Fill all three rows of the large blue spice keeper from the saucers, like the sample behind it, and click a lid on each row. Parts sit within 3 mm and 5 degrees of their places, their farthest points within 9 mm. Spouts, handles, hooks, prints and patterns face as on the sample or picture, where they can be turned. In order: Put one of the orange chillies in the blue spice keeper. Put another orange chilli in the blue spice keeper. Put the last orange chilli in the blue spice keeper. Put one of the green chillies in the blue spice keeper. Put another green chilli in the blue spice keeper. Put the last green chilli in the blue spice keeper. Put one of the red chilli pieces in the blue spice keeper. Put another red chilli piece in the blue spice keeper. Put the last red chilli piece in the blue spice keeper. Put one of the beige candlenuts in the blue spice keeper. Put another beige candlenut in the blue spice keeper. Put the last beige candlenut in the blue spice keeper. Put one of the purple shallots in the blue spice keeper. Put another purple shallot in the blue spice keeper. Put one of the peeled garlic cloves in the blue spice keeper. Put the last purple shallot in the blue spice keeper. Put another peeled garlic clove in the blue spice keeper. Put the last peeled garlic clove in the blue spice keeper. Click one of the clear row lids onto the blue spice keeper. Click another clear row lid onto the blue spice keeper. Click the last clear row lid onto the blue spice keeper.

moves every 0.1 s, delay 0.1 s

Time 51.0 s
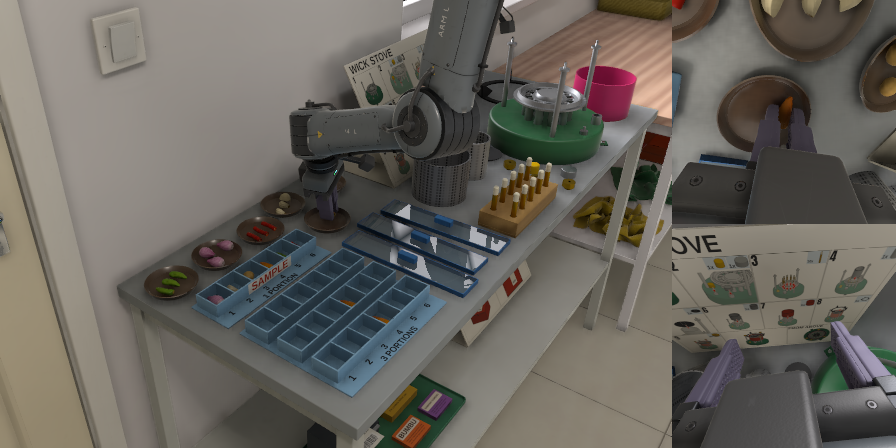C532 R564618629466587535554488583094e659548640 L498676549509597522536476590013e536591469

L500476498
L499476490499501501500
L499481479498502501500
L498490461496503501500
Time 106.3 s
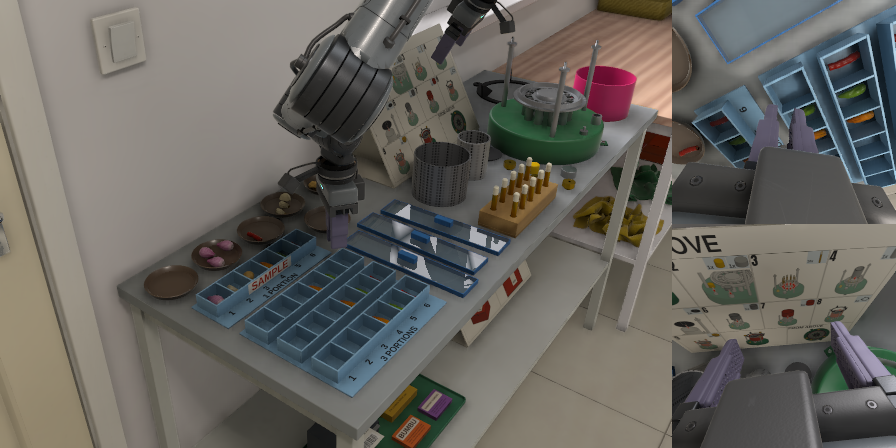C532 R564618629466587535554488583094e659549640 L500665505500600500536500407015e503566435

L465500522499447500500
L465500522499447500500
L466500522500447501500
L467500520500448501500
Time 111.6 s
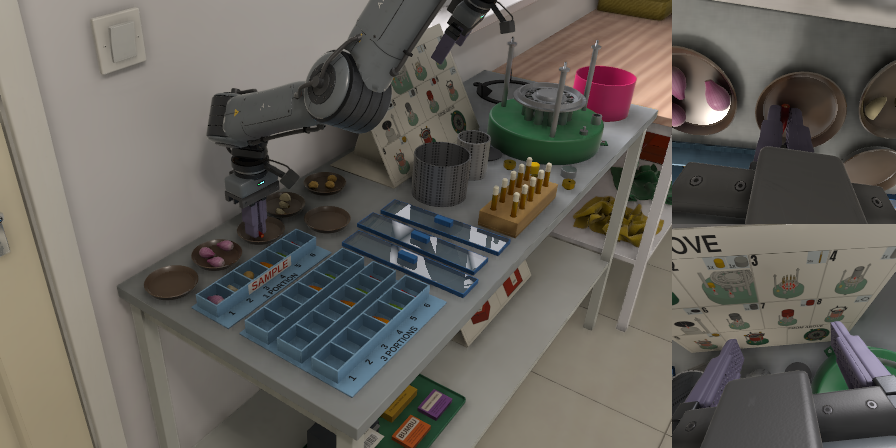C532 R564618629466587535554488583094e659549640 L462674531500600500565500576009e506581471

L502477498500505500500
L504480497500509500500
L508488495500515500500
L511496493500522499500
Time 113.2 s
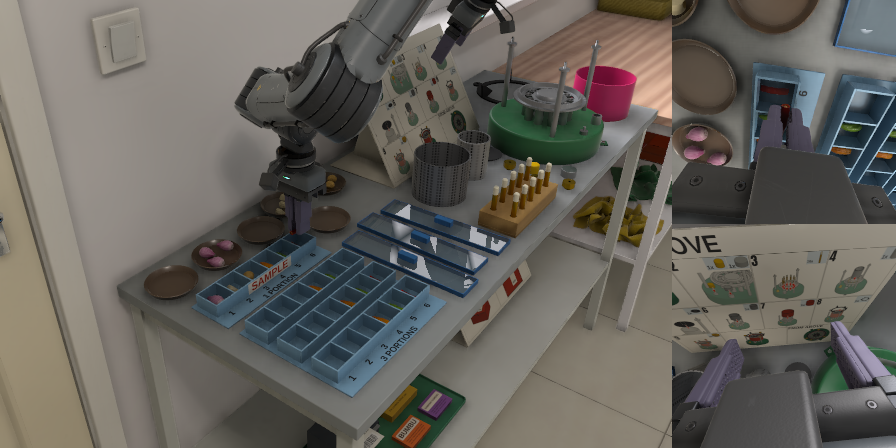C532 R564618629466587535554488583094e659549640 L484666517500600500577500436009e501572447

L501500499500501500500
L502500499500504500500
L505500497500511500500
L512500493500524500500
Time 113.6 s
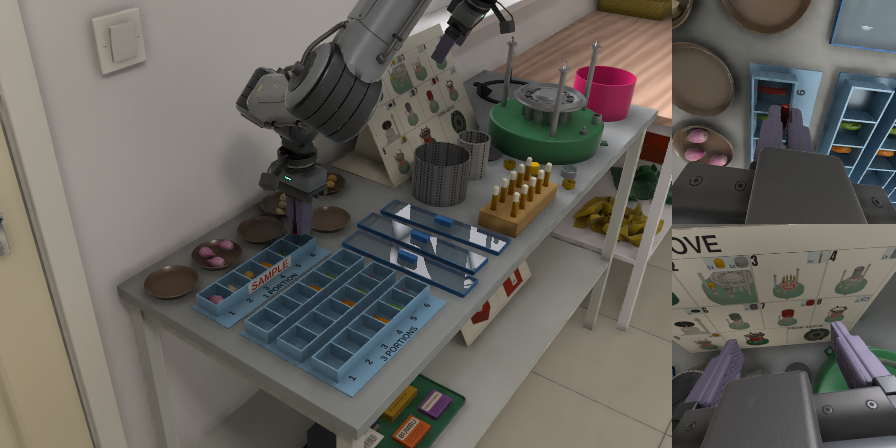C532 R564618629466587535554488583094e659549640 L485666516500600500573500432009e501572447

L518499489500537500500
L523499486500547500500
L526500484500553500500
L528502483500555499500
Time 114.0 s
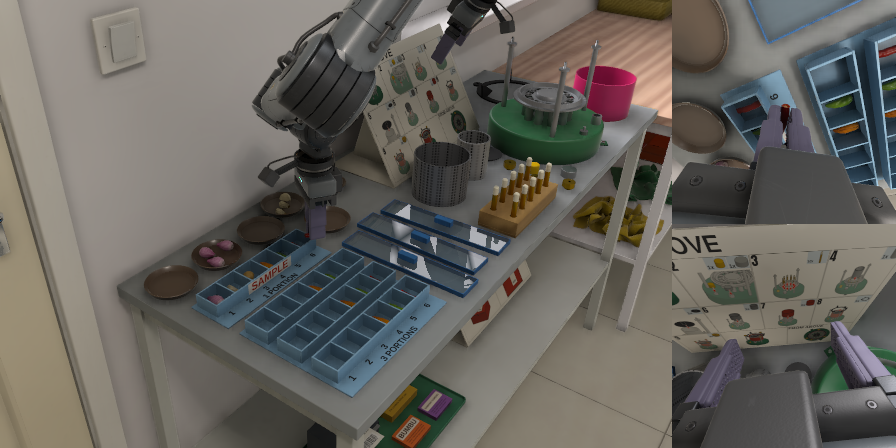C532 R564618629466587535554488583094e659549640 L494666511500600500522500403009e499568442

L527505484500553499500
L522508486500546500500
L517508490500536500500
L510506494500522500500
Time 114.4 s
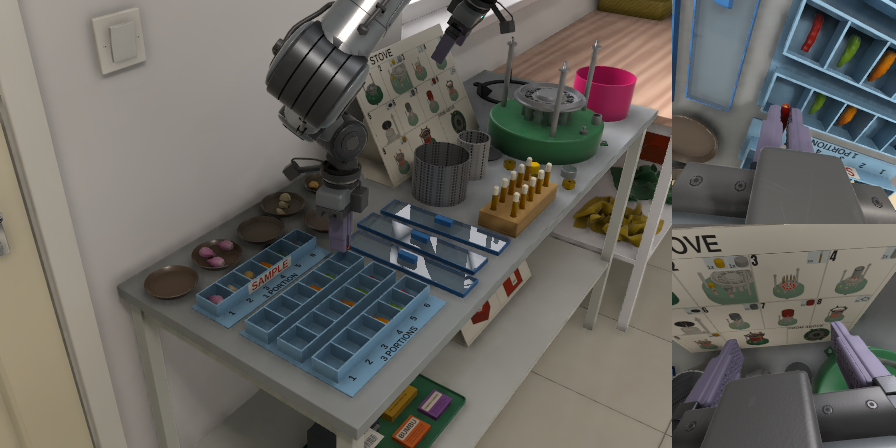C532 R564618629466587535554488583094e659549640 L505669504500600499446499416009e496562437

L505504498501510500500
L502502499
L500501499500501500500
hold
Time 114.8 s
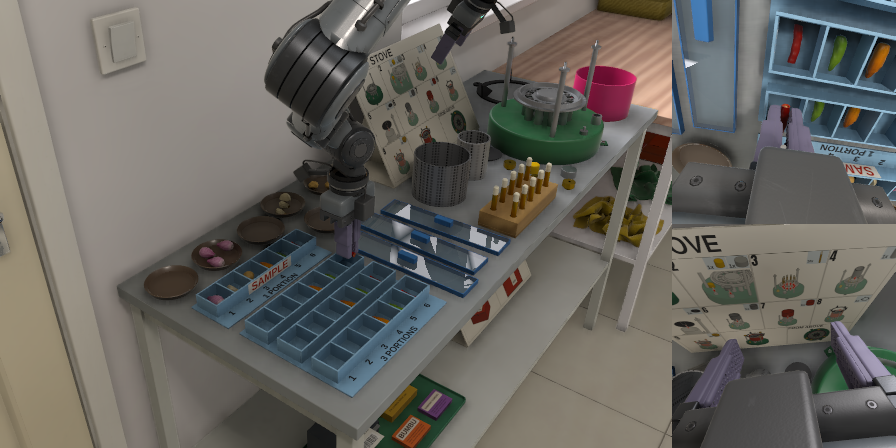C532 R564618629466587535554488583094e659549640 L507670503500600500438500421009e496562437

hold
L500502500
L500504500500499499500
L500509500
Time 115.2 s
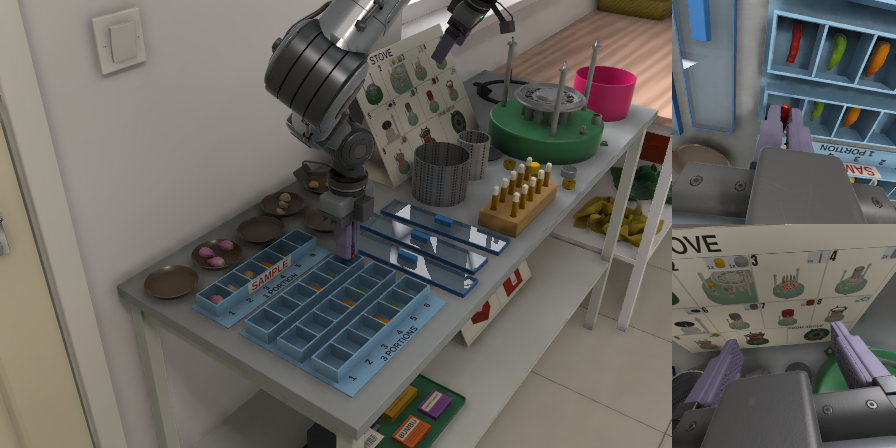C532 R564618629466587535554488583094e659549640 L506671503500600500438500421009e496562437

L500513501
L501514500
L500514499
L499510500
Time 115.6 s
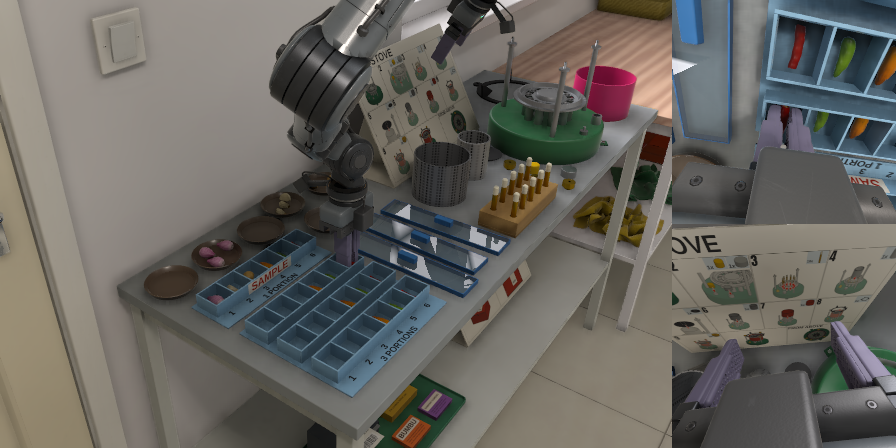C532 R564618629466587535554488583094e659549640 L507676503501600500439500421009e497564439

L500506501500500500504
hold
hold
hold
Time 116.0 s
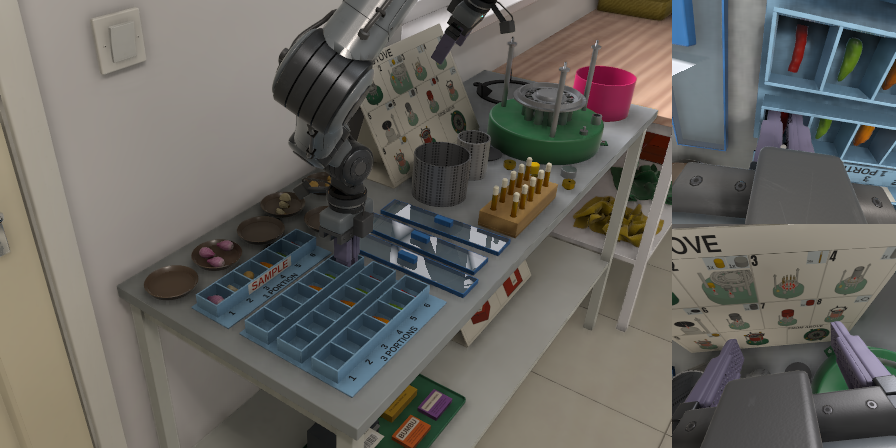C532 R564618629466587535554488583094e659549640 L506678504501600500439500421013e498565440

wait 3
L500497500
L500492500
L499484500
L499478500500500500511
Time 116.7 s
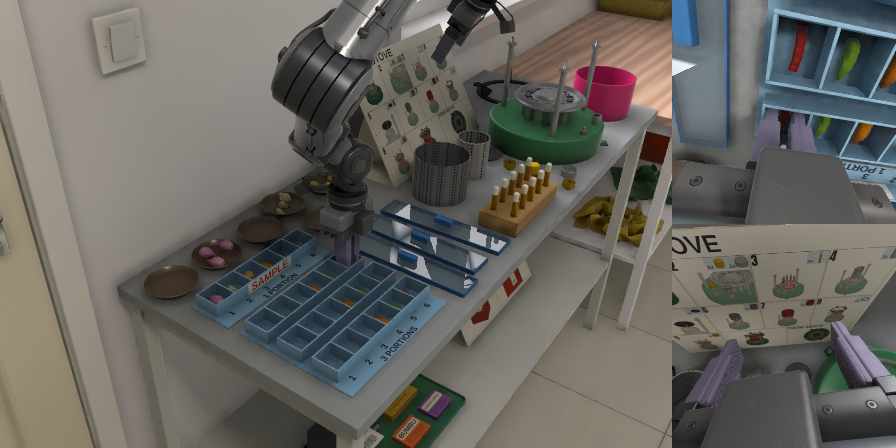C532 R564618629466587535554488583094e659549640 L507676503501600500439500421013e497564438

L499476501
L500478502500498500500
L500484507500493500500
L499492514500488500500
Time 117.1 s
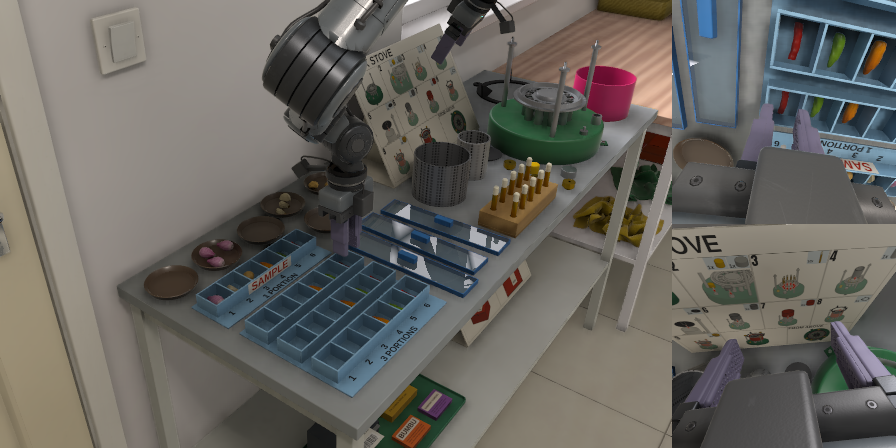C532 R564618629466587535554488583094e659549640 L506667504500600500440500420024e495561437

L497498525500479500500
L496500535499470500500
L495500546499462500500
L494500553500455500500
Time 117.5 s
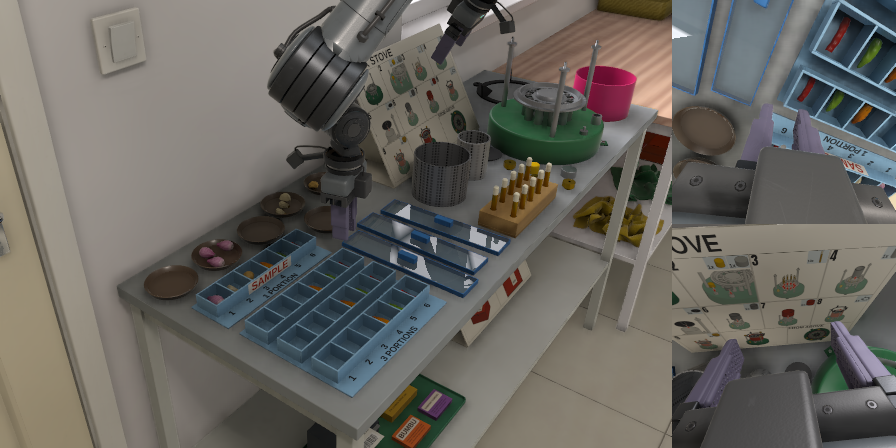C532 R564618629466587535554488583094e659549640 L505664517500600500474500404024e498570448

L493500557500450500500
L494500558499449500500
L494500560499448501500e521522557
L493500560500448501500e522516556
